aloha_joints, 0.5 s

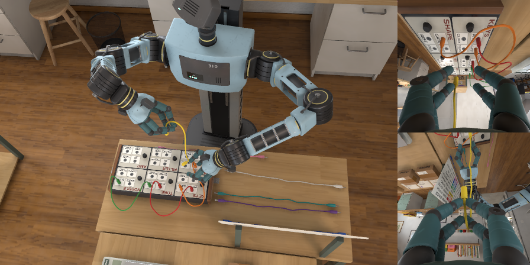R joints 125 12 -78 42 133 -97 -127, 503 5 474, 3 67 -74, -100 4 0, 1, tips 19 -7 132, 19 10 132, -19 6 130, -19 -6 130. L joints 115 48 -111 104 -48 50 48, 490 56 172, 8 -66 -74, 99 13 0, 35, tips 18 26 131, 19 -26 131, -19 -26 131, -19 26 131. Torso joints 647. Base. Camera 965 296 1383, -45 -19 -87, -26 96 -8
[2.001, 0.842, -1.938, 1.809, -0.837, 0.867, 0.831, 0.32, 0.018, 0.026, 0.131, 0.019, -0.026, 0.131, -0.019, -0.026, 0.131, -0.019, 0.026, 0.131, 2.189, 0.210, -1.360, 0.734, 2.319, -1.684, -2.225, 0.01, 0.019, -0.007, 0.132, 0.019, 0.010, 0.132, -0.019, 0.006, 0.130, -0.019, -0.006, 0.130, 0.647, 0.000, 0.000, 0.000]

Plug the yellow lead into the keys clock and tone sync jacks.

[2.030, 0.819, -1.919, 1.792, -0.824, 0.891, 0.868, 0.32, 0.018, 0.026, 0.131, 0.019, -0.026, 0.131, -0.019, -0.027, 0.131, -0.019, 0.026, 0.131, 2.190, 0.210, -1.360, 0.734, 2.319, -1.685, -2.225, 0.00, 0.019, 0.002, 0.127, 0.019, -0.005, 0.125, -0.019, -0.005, 0.125, -0.019, 0.006, 0.125, 0.647, 0.000, 0.000, 0.000]
